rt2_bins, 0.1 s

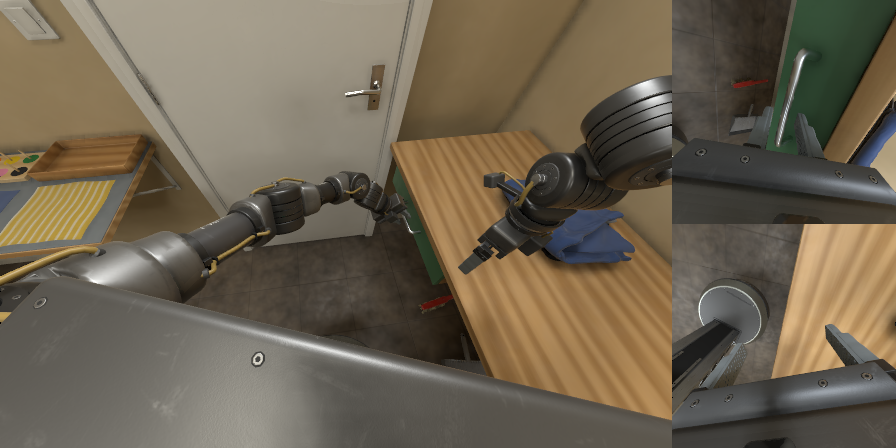R 389 -245 971, 0 0 -100, 70 -71 0, 110. L 636 -126 721, 24 -66 -71, 24 -67 71, 32. Base. Head 12 56. Camera 120 14 1391, 55 12 -83, 21 -98 0

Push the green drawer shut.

0 128 128 128 128 128 128 0 125 134 134 129 128 128 179 128 128 128 128 128
